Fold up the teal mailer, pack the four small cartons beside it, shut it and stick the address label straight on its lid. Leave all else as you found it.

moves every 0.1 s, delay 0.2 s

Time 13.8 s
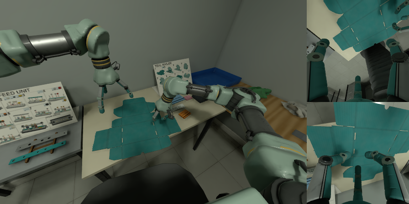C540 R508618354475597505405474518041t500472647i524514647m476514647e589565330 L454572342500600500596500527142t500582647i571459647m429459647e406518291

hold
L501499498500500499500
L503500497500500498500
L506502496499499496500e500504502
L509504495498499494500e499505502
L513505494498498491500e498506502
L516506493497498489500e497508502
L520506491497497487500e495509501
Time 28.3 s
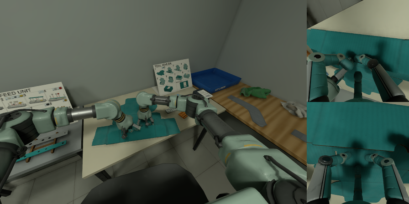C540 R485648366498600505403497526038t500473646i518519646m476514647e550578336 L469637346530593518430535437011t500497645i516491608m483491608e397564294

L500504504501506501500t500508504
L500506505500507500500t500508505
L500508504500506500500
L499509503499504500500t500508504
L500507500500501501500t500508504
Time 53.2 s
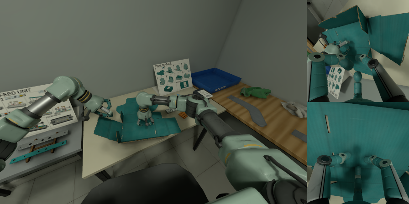C540 R485648366498600505404497526037t500472645i512519646m475515646e550578336 L442607349539591512420540455010t500500647i516490609m484490608e385569283

L524501500488485529500
L520501500490487525500
L513500500493492517500
hold
hold
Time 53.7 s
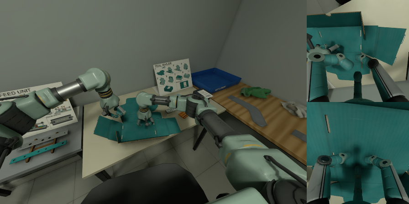C540 R485648366498600505404497526038t500472645i512520646m475515646e550578336 L449608349505600502422505438010t500500647i516490609m484490608e397556295

hold
hold
hold
Lt500503501i501500502m499500503
Lt500521506i507496518m493496519
Lt500545508i527485536m473485536
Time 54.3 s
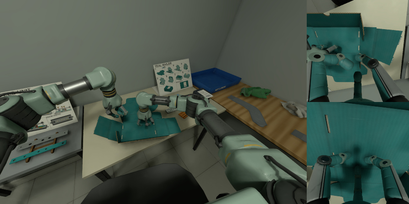C540 R485648366498600505404497526038t500472645i512520646m475515646e550578336 L449608348500600499423500436010t500500647i516490609m484490608e401553298

Lt500565502i546473534m454473534
Lt500557496i544475520m456475520
hold
Lt500519494i514492499m486492499
hold
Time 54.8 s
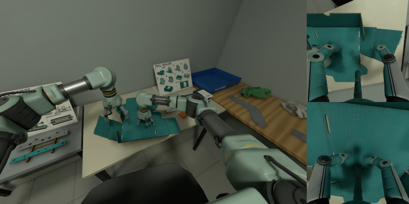C540 R485648366498600505404497526038t500472645i512521646m475515646e550578336 L449608348500600500423500436126t500570651i562464648m438464648e401553298

Lm497498499
Lt500496499i495502500m504502500
Lt500484504i480511506m519511506
Lt500469507i478512506m522512506
Lt500469505i478513504m522513504
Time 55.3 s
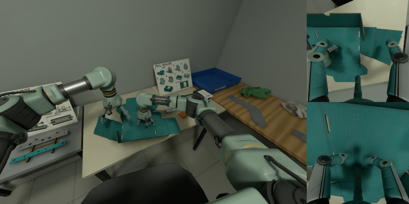C540 R485648366499600505404497526038t500472645i512521646m475515646e550578336 L449608348500600500423500436141t500579647i567461647m432461647e401553298

Lt500478502i479512501m520512501
Lt500488500i484509500m516509500
Lt500491498i487508498m513508498
Lt500491497i491505497m510506497
Lt500489496i493504497m507504497
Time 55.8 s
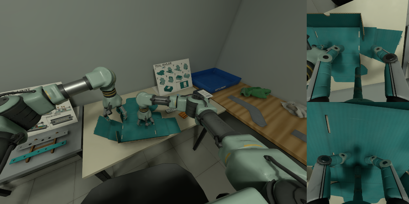C540 R485648366499600505404497526038t500472645i512521646m475515646e550578336 L449608348500600500423500436071t500544653i537479652m462478652e401553297

Lt500490495i494504496m507504496
Li495503497m506503497
hold
hold
hold
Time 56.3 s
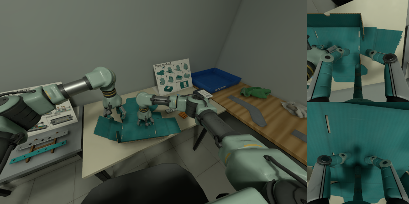C540 R485648366499600505404497526038t500472645i512521646m475515646e550578336 L449608348500600500423500436043t500529647i526485647m474485647e401553297

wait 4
R502499504500505500500 L509511502500499501500
R504487507500509500500 L519522503501499501500
R511470507501508503500i513493500 L527532504
R522454502502504507500i517491498 L531535504
R539450494504499513500i512488498 L530537502
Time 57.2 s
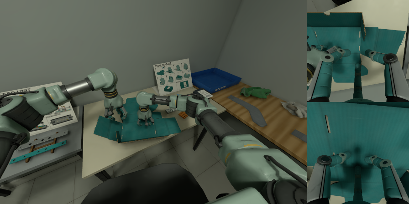C540 R486646367499600504405497531043t500470646i515525648m475515646e551576336 L452612349500600500423499436042t500529647i525485647m475486647e405556299

R555456489504497517500i503497500 L527539501
R565465487504495521500 L521543500
R569470487504495523500i497501500 L514546501
R571478484505493525500i498501500 L507548501
R570487480506492526500 L503547500
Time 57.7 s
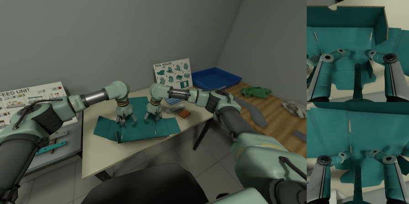C540 R502630365479597509407477530043t500470646i526513647m475515646e584572331 L462628350499600500423499436042t500529647i525485647m475486647e412567301

R567502472506491527500 L500541499
R560514469506491527500 L499532498
R542515475505493520500 L499524498
L499518498
R508502494 L499514499
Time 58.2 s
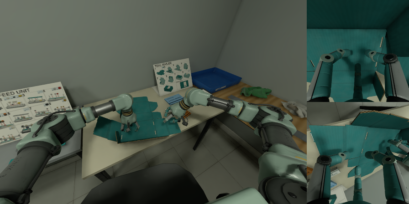C540 R527629356445583510419444518043t500470646i525514646m475515646e618577306 L463645350499600500423499436042t500529647i525485647m475486647e415578300

R501500498501499501500 L498512499
L498511499i499500500
Lt500499500i498499500
Lt500499501i497499501m500499500
Lt500498501i497498501m500498500
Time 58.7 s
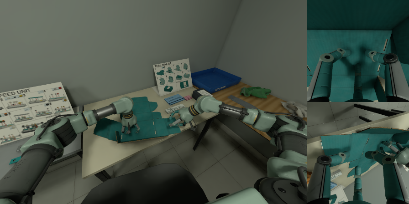C540 R531630354439579511422438514043t500470646i525514646m475515646e621577304 L464648351500600501423501436041t500529646i525486646m476486646e415580301

Li496497502m500497501
Lt500498501i495497502
L498511498
hold
R499499501
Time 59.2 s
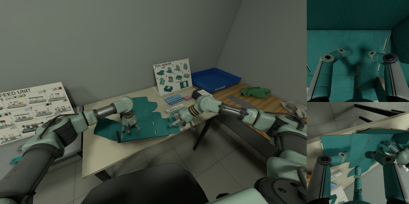C540 R531631355439579511422439514043t500470646i525514646m475515646e620577305 L464648352500600500423500436041t500529647i525486647m476484647e416579301

R499500501
hold
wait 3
Rt500510502i497499502m503498502
Rt500529501i494499505m504497506
Rt500548493i490498508m508495508
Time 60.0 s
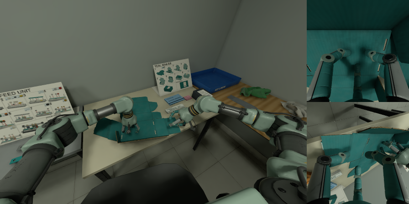C540 R531631355439579511422439514043t500470646i525514647m475515646e620577305 L464648352500600500423500436041t500529647i525486647m476484647e415579301

Rt500552483i490498506m505496507
Ri491498503m507495503
Rt500518488m505497500
Rt500504497m505497500
Rt500496503i496497496m505497497
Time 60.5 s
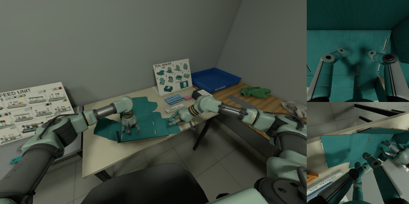C540 R531631355439579511422439514030t500530633i514513655m482509656e620577305 L464648352500600500423500436041t500529647i525486647m476484647e415579301

Rt500490507i496495485m506497486
Rt500476513i501496466m505497466
Rt500473513i507500462m496503458
Rt500481508i508503471m491506468
Rt500486507i503504481
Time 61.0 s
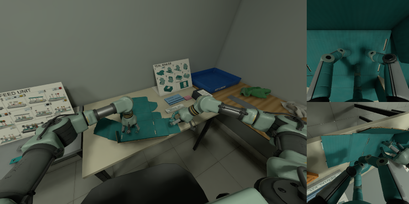C540 R531631355439579511422439514014t500519638i513505628m488503629e620577305 L464648352500600500423500436041t500529647i525486647m476484647e415579301

Rt500492503i503503495m497503496
Rt500496501i502501496m498501498
R499500497500500501500
R501507483501499508500
R502511474502498512500
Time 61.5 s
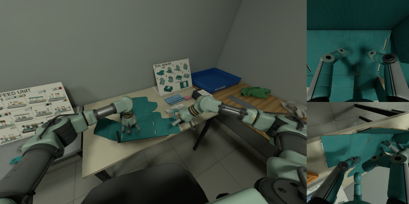C540 R531631355439579511422438514009t500500647i516509609m483509609e620577305 L464648352500600500423500436041t500529647i525486647m476484647e415579301

R502510477
R501504487
hold
hold
hold
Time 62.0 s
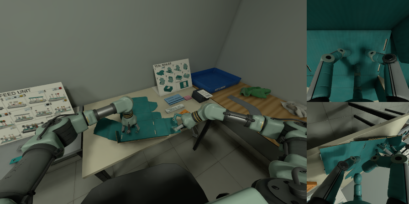C540 R531634349431572511429430512009t500500647i516509608m483509609e625578298 L463648352500600500423500436041t500528647i525486647m476484647e415579301

L499499500500500500500
hold
Lt500500499i500499499m500502500
L499500499t500502498i502499498m499504499
Li504498497m499505499
Lt500501500i502500499m497505499
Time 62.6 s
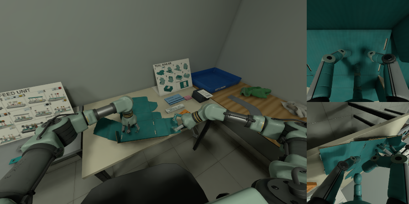C540 R531634348431572511429430512009t500500647i516509608m483509609e625578297 L464647351501600499423500436039t500527647i523486647m476485647e415579300

R500499495501500501500 L499503496i500500501m497503500
R500501490501499503500 L498508495m498499501
R501507477502498508500 L498510495t500499501m500495502
R502514464502496514500 Li499501501m501492502
R497519463503496517500 Lt500500502i498503502m502489503
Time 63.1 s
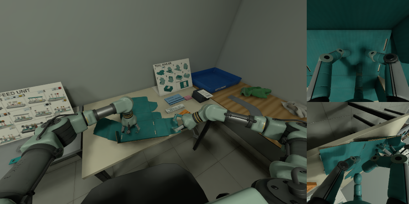C540 R532634347430571511430430511009t500500647i516509608m483509609e626578296 L464648351500600500423500436041t500528646i525485646m474490646e415579300

R488520473503498517500 Lt500501502i498505502m503487502
R479519486502499514500 Lt500503502i498507502m503487502
R473517496502500511500 L499511497500500501500t500504501i498508501m501490501
R475510508501500507500 L498512496
R480501519501500504500
